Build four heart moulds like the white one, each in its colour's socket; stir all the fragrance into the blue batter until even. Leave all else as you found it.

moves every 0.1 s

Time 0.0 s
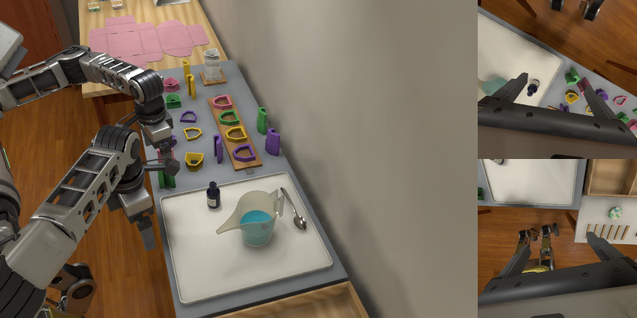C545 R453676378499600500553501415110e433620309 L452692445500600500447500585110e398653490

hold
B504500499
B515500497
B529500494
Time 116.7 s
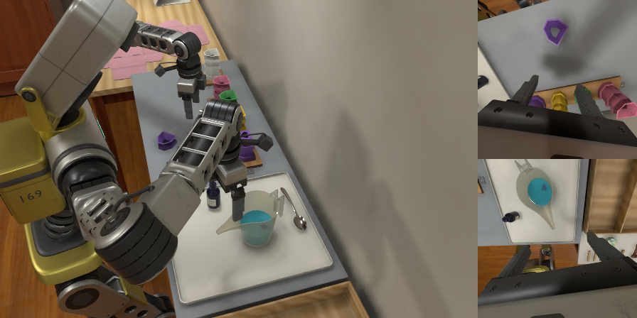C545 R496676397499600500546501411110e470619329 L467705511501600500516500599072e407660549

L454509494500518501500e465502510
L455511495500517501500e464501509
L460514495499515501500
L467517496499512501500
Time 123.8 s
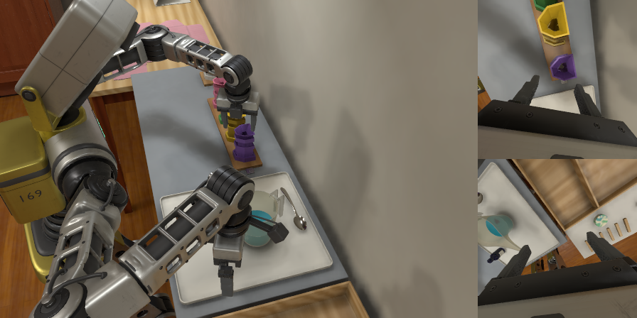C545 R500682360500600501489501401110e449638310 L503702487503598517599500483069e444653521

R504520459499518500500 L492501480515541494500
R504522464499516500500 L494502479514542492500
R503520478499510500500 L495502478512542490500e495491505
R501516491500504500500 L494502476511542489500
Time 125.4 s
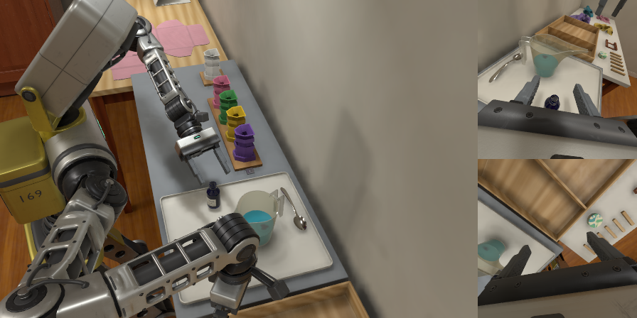C545 R502694345500600500466500406110e439636310 L488708441547545424415500447066e426656539

L499510498
hold
L500500500500500500500
hold
L501500500
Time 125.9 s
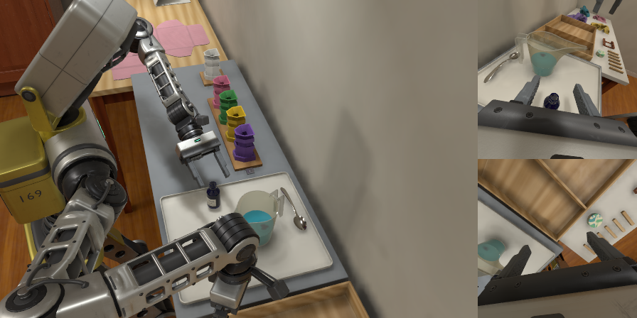C545 R502694345500600500466500406110e439636310 L488710441546544423414500448066e427657539

L501505500
L501513499
L501525499
L501535500
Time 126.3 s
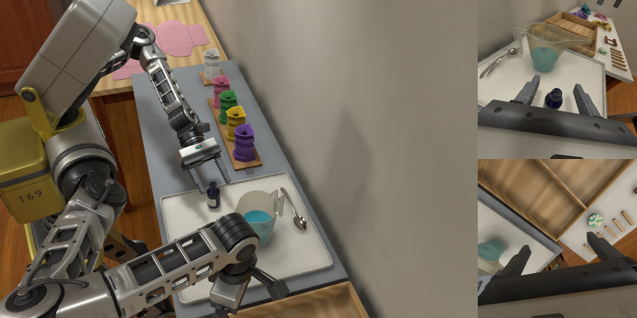C545 R502694345500600500466500406110e439636310 L488718440546544423414500448066e427663538

L500537500
L500533500
L499525500
L499516500500499500460
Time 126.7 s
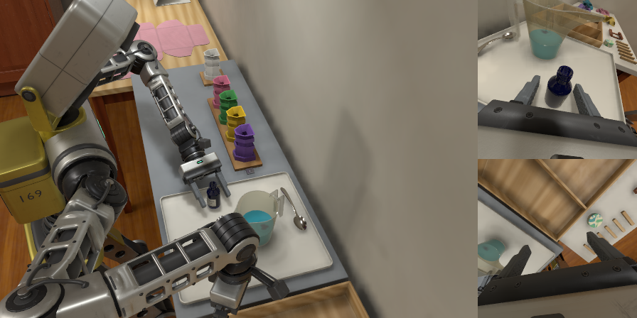C545 R502694345500600500466500406110e439636310 L488730440546544423414500448066e427675537

L500508500500499499460
L501503500500500500460
L500501500500500500490
L500500500501500500490
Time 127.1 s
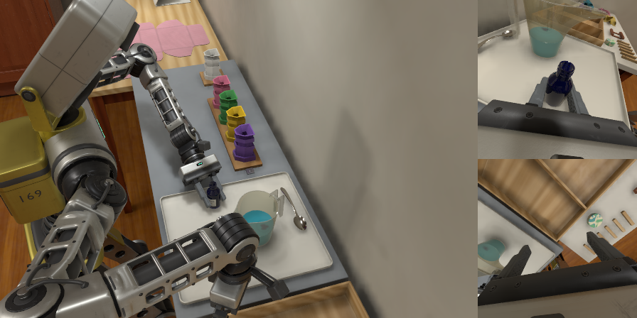C545 R502694345500600500466500406110e439636310 L488732440547544423415500448037e426678537

L501495500500500500490
L501487500500500500500
L500472500
L500461499
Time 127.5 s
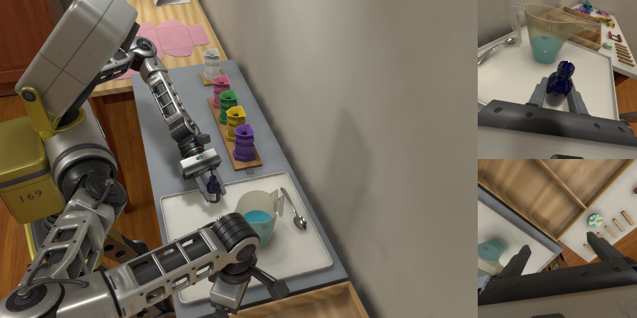C545 R502694345500600500466500406110e439636310 L488723440547544424415500448037e427672538

L501455496500499502500
L503452493499498503500
L505453487498497505500e509457491
L508456481498496508500e512459485
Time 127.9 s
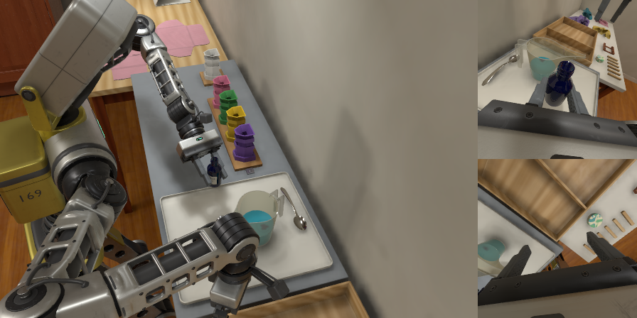C545 R502694345500600500466500406110e439636310 L490703436547546424417494445037e430654536

L512467470496494513500e520472477
L516479460494491516500e528488469
L519491454491489517500
L519500453488489518500
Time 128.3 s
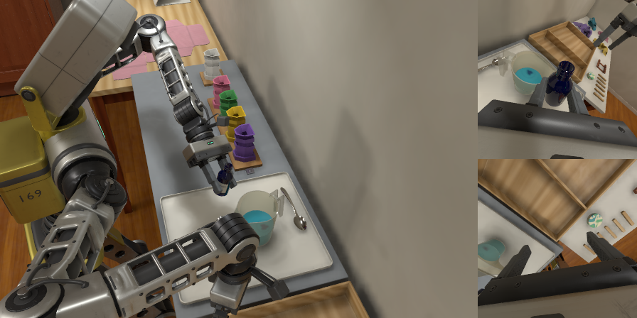C545 R502694345500600500466500406110e439636310 L496696421545549426427473437037e441648524

L519504455487489516500
L517505459487490513500
L512508472490493508500
L507509486495496504500
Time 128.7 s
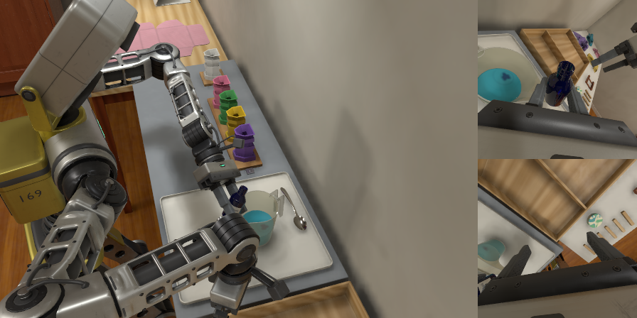C545 R502694345500600500466500406110e439636310 L503698404546545423443448436037e450663512

L503506496498498501500
L501502499499499500500
L500501500
hold
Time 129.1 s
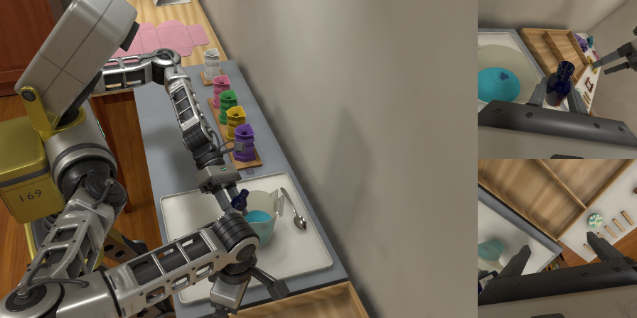C545 R502694345500600500466500406110e439636310 L504700403547544423445446436037e450666511

L500500500500500501500
L500500500497498504500
L501500498494495508500
L503500496487491515500
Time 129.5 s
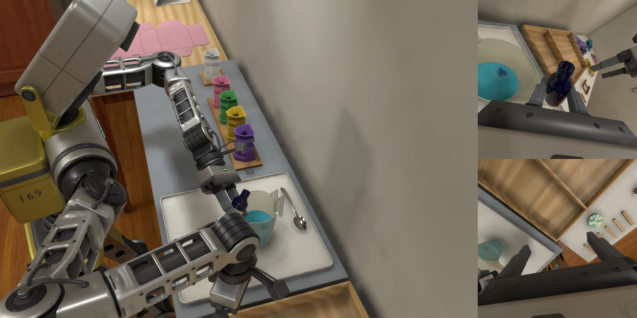C545 R502694345500600500466500406110e439636310 L504700402547543423451440436037e450668511

L504499494481488521500
L505499495479487524500
L506499497479487524500
L505499498480489522500
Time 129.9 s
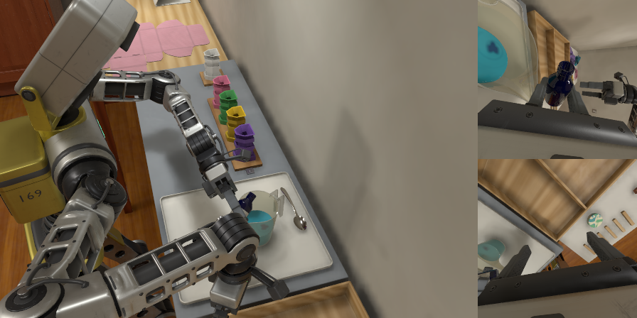C545 R502694345500600500466500406110e439636310 L507699400549535420492410456037e448683509

L503500499483491519500e491530494
L503500499486493516500
L502500499488494514500
L502499500489495512500
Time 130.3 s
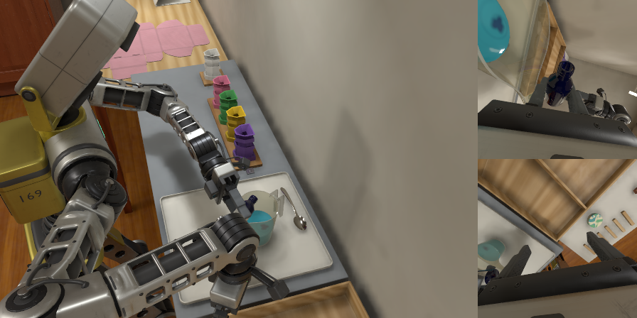C545 R502694345500600500466500406110e439636310 L508699400549530418515404475037e445693507

L503499500490495511500
L503499501490495512500
L503499501490496512500
L503500501490496512500
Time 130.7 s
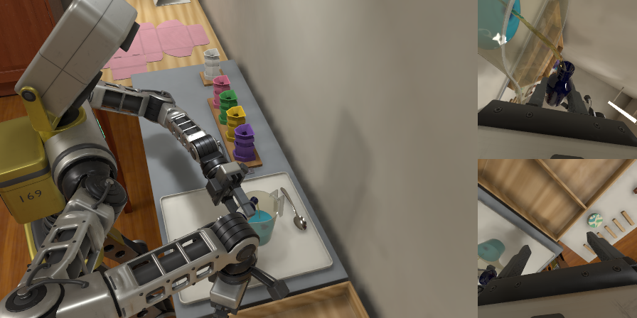C545 R502694345500600500466500406110e439636310 L509699400550525417536407494037e442698505

L503499502489496512500
L504499503489496512500
L505499504490496512500
L504499503490497512500
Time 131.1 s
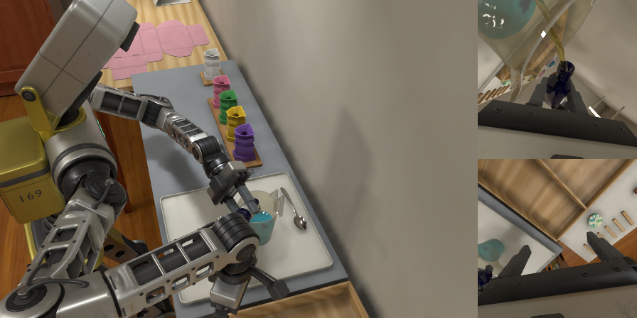C545 R502694345500600500466500406110e439636310 L511699402551521417552416511037e440702504

L504498503489497512500
L505497504489497512500
L505497505490497512500
L505495505490497512500
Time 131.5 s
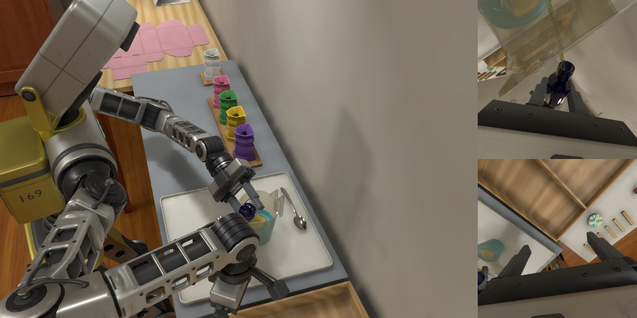C545 R502694345500600500466500406110e439636310 L513698403551517416564427525037e439705503

L505495505490497512500
L505495505489498512500
L505495505489498512500
L505496504491498511500
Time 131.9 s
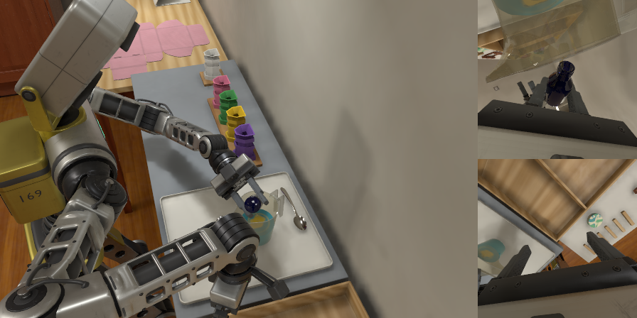C545 R502694345500600500466500406110e439636310 L515696406552512415575445538037e437707502

L504497503493499509500
L502498502495499505500
hold
L500500500500500500500
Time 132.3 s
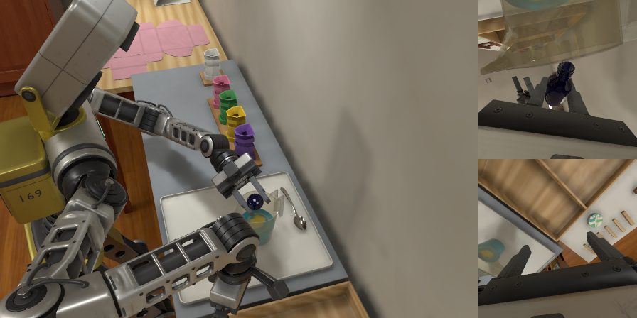C545 R502694345500600500466500406110e439636310 L516695407552510415578455543037e437708501

hold
hold
hold
hold
